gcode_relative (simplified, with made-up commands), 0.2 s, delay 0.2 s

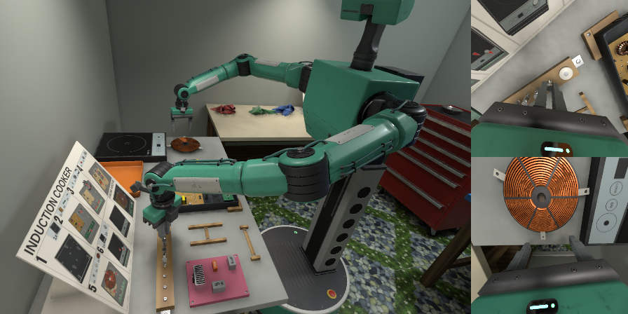R 636 -517 68, 0 0 -100, 99 17 0, 80. L 736 201 47, 0 0 -100, -71 -71 0, 11. Base. Camera 724 764 661, -27 -82 -50, -96 25 12

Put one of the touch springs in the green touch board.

T2 G91 G1 X-6.0 Y-6.3 Z29.9 A0.1 B0.1 C1.2 S0.0
